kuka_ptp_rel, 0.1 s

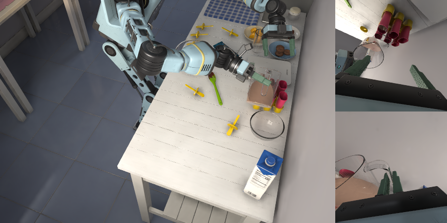R joints 117 54 -109 104 -3 -62 53, 690 -350 242, 96 -23 -15, -3 -62 78, 10. L joints 102 -2 -66 41 96 -46 146, 712 -120 210, 34 -78 -53, 89 45 -9, 110. Torso joints 419. Base. Camera 614 -1196 1057, -23 56 -79, 93 36 -1

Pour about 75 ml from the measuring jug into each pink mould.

R: PTP_REL {A1 -0.08, A2 0.09, A3 -0.01, A4 0.09, A5 -0.12, A6 -0.02, A7 0.07}
R: GRIP(0.0)
